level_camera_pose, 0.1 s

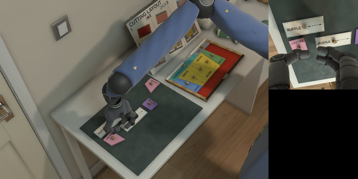R -171 1261 868, 3 100 4, 83 -4 56, 18, tips 0 -21 159, 15 20 160, -15 19 160. Camera 1313, -7 76 65, 100 9 0
R457815467503600504583496556018t500500500i500500500m500500500

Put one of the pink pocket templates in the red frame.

R450817461502600504581496559018m500499499
